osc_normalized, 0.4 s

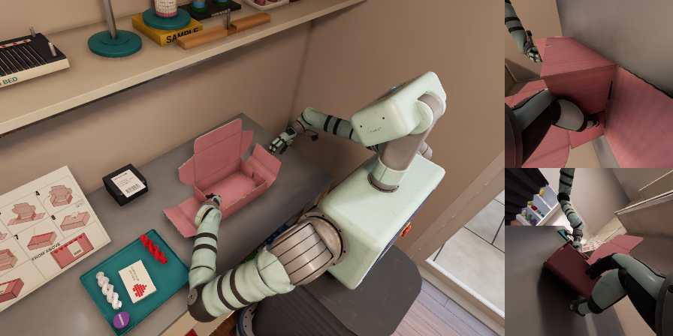R 471 -241 101, 6 47 -88, 11 88 47, 52, tips 13 7 104, 18 72 105, 3 72 105. L 498 120 27, 76 5 -65, -6 100 0, 0, tips 12 -34 105, 21 -44 105, 1 -44 106. Base. Camera -76 563 1017, 44 -52 -73, -69 -72 10

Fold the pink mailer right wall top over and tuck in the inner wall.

[0.009, 0.109, -0.112, 0.005, -0.001, -0.012, -0.05, 0.001, 0.031, 0.000, 0.000, -0.035, 0.000, 0.000, -0.035, 0.000, 0.000, 0.000, 0.000, 0.000, 0.000, 0.000, 1.00, 0.000, 0.000, 0.000, 0.000, 0.000, 0.000, 0.000, 0.000, 0.000, 0.000, 0.000, 0.000]
